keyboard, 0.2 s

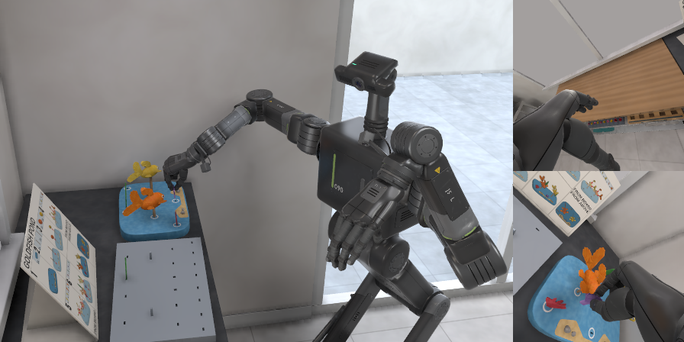R -247 923 1663, -13 96 24, -99 -10 -14, 0, tips 15 40 124, 16 53 126, 6 45 63, -10 42 56, -22 42 51. L 203 606 880, 0 100 0, 81 0 59, 96, tips 15 12 123, 21 -106 124, 4 -106 125, -13 -107 122, -28 -104 102. Base. Camera 1089, 1 46 89, 100 -3 0

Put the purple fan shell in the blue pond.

R> a5 f13 w44
